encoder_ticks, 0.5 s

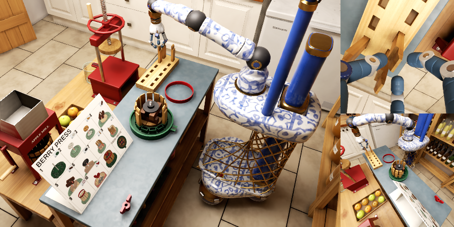R joints -6 66 -46 50 40 81 -26, 651 -124 161, -9 -1 -100, 100 -3 -9, 29, tips 0 -22 146, 20 11 147, -20 12 147. Torso joints 579. Base. Camera -34 1184 1164, 28 -61 -74, -90 -43 1
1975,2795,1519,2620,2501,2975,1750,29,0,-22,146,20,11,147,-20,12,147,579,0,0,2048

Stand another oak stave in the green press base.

1969,2821,1505,2633,2529,2950,1737,10,0,-13,146,10,6,147,-11,6,147,580,0,0,2048
